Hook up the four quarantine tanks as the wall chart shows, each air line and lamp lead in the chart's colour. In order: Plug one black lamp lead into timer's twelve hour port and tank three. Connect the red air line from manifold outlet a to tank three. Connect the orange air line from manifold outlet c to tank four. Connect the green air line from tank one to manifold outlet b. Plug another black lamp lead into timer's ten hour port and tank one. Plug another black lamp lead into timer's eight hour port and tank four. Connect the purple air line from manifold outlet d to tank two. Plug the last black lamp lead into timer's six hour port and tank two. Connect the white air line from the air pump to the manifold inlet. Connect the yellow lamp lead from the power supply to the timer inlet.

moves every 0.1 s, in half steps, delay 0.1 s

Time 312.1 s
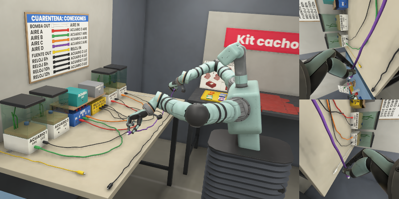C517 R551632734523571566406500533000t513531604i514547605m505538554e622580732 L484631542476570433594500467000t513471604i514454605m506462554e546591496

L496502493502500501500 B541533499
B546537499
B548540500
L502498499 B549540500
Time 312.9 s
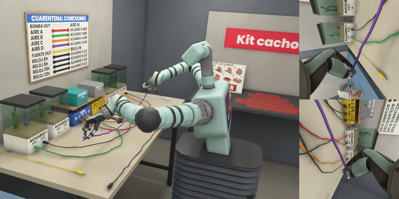C517 R502632716523571567406500533000t513531604i514547605m505538554e575580715 L434633524476571433594500467000t513471604i514454605m506462554e498590479

B527522500
B518515500
B509507500
hold
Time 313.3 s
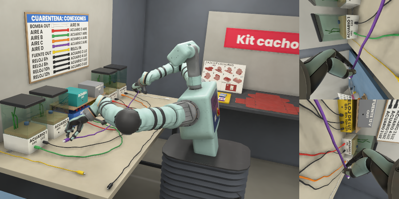C517 R490632712524571567406500533000t513531604i514547605m505538554e566580712 L422633520477571434594500467000t513471604i514454605m506462554e489590475

hold
hold
hold
hold
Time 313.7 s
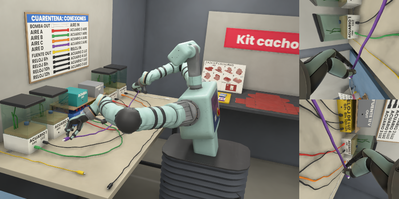C517 R490632712523571566406500533000t513531604i514547605m505538554e564580711 L422632520476571433594500467000t513471604i514454605m506462554e488590475

hold
hold
hold
hold
